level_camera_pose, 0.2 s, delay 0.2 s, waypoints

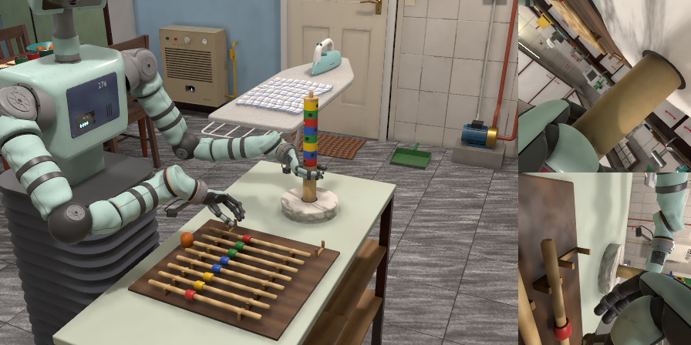R -79 759 1324, 66 67 -35, 47 0 88, 22, tips 13 22 104, 18 57 106, 3 57 105. L 163 709 1507, 95 8 -30, 30 1 96, 36, tips 12 -15 104, 18 -63 105, 3 -64 105. Base. Camera 1657, -1 42 91, 100 2 0
R480690581566567465547500588022t500500500i500500500m500500500 L541677627595508470530501596036t500500500i500500500m500500500 B500500500

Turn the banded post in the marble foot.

R480690581565567465548500588022m500501500 L541682629600503498502500600036 B500501500
